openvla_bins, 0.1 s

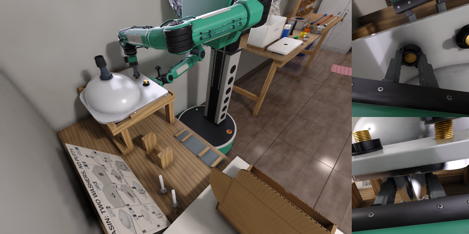R -207 -177 1010, -70 43 -56, -71 -47 53, 44. L -239 -267 982, 5 71 70, 25 67 -70, 26. Base. Camera 751, -5 -71 -70

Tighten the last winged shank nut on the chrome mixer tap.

128 128 128 128 128 128 58 128 128 128 128 128 128 46 128 128 128
